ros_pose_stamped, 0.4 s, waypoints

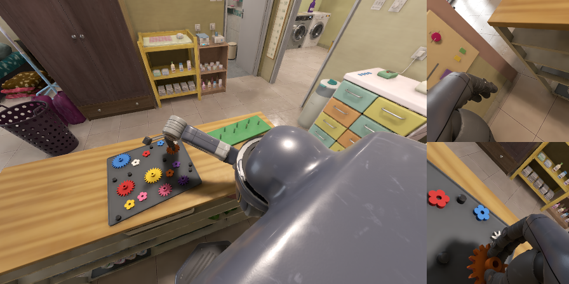R 536 -276 878, 0 0 -100, 95 -33 0, 13, tips 15 32 124, 23 60 125, 6 61 125, -9 41 58, -21 40 52. L 331 410 875, 0 0 -100, -87 -50 0, 96, tips 15 12 123, 21 -106 124, 4 -106 125, -13 -107 122, -28 -104 102. Base. Head -50 48. Camera 84 -60 1418, 43 -51 -74, -76 -65 0
right_pose: {position: {x: 0.5357, y: -0.2761, z: 0.8781}, orientation: {x: -0.814, y: -0.581, z: -0.002, w: 0.000}}
right_gripper: {position: 0.0134}
right_thumb: {thumb_x: 0.0153, thumb_y: 0.0322, thumb_z: 0.1242}
right_index: {index_x: 0.0234, index_y: 0.0602, index_z: 0.1253}
right_middle: {middle_x: 0.0061, middle_y: 0.0612, middle_z: 0.1254}
right_ring: {ring_x: -0.0095, ring_y: 0.0407, ring_z: 0.0579}
right_little: {little_x: -0.0211, little_y: 0.0401, little_z: 0.0523}
left_pose: {position: {x: 0.3315, y: 0.4104, z: 0.8750}, orientation: {x: -0.866, y: 0.499, z: 0.002, w: 0.001}}
left_gripper: {position: 0.0960}
left_thumb: {thumb_x: 0.0151, thumb_y: 0.0120, thumb_z: 0.1231}
left_index: {index_x: 0.0211, index_y: -0.1057, index_z: 0.1242}
left_middle: {middle_x: 0.0040, middle_y: -0.1062, middle_z: 0.1253}
left_ring: {ring_x: -0.0125, ring_y: -0.1069, ring_z: 0.1215}
left_little: {little_x: -0.0281, little_y: -0.1044, little_z: 0.1022}
base: {forward: 0.0000, left: 0.0000, turn_left: 0.000}
head: {pan: -0.865, tilt: 0.835}

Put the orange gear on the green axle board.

right_pose: {position: {x: 0.5016, y: -0.3521, z: 0.9085}, orientation: {x: -0.842, y: -0.540, z: -0.001, w: 0.000}}
right_gripper: {position: 0.0000}
right_thumb: {thumb_x: 0.0153, thumb_y: 0.0404, thumb_z: 0.1216}
right_index: {index_x: 0.0230, index_y: 0.0564, index_z: 0.1239}
right_middle: {middle_x: 0.0060, middle_y: 0.0559, middle_z: 0.1230}
right_ring: {ring_x: -0.0101, ring_y: 0.0432, ring_z: 0.0563}
right_little: {little_x: -0.0208, little_y: 0.0402, little_z: 0.0521}
left_pose: {position: {x: 0.3316, y: 0.4096, z: 0.8756}, orientation: {x: -0.863, y: 0.505, z: 0.002, w: 0.000}}
base: {forward: 0.0000, left: 0.0001, turn_left: 0.000}
